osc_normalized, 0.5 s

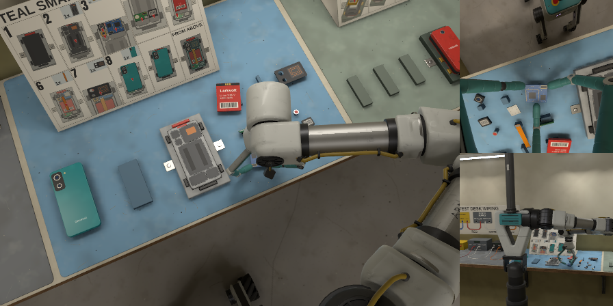R 409 -285 -6, 0 0 -100, 76 65 0, 48, tips 0 -30 167, 27 15 168, -26 15 168. Base. Camera 115 -80 993, 33 -14 -93, -42 -91 -1

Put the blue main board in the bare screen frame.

[-0.005, 0.003, -0.018, 0.000, 0.000, 0.000, 0.49, 0.000, 0.020, 0.000, -0.019, -0.006, 0.001, 0.013, -0.013, 0.001, 0.000, 0.000, 0.000]
